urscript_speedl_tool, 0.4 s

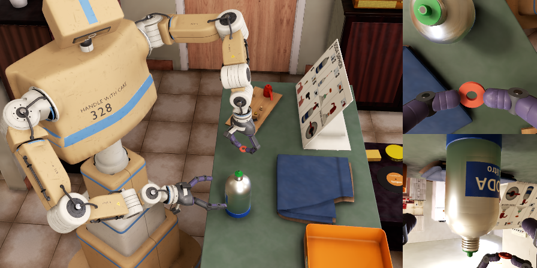R 4 1192 981, 88 34 32, -34 0 94, 110, tips 0 -64 146, 0 63 147. L 105 1114 1098, 6 100 -2, -75 5 66, 20, tips 0 20 130, 0 -16 130. Base. Camera 1326, -2 69 73, 100 4 0

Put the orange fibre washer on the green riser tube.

speedl(in_tool([0.000, -0.001, -0.001, 0.00, 0.00, 0.00]), a=5) # right
rq_move(31) # right
set_thumb([0.000, 0.000, 0.000]) # right
set_index([0.000, 0.000, 0.000]) # right
speedl(in_tool([0.158, -0.081, 0.009, 0.01, 0.04, -0.01]), a=5) # left
rq_move(245) # left
set_thumb([0.000, 0.000, 0.000]) # left
set_index([0.000, 0.000, 0.000]) # left
set_base([0.000, 0.000, 0.000])
